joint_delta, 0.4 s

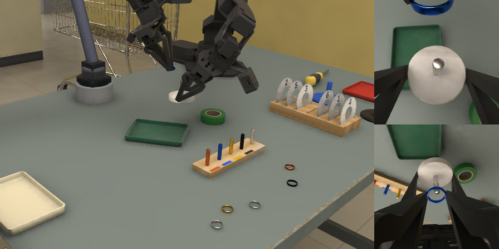R joints 72 15 88 -22 56 47, 276 -10 161, 41 27 -87, -55 83 -1, 20. L joints 50 41 60 33 88 69, 308 9 93, -49 -27 -83, -41 91 -5, 59. Camera 912 -735 454, -57 71 -41, 77 64 5

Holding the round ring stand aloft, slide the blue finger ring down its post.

R478547446519514468490 L500500500500500500490
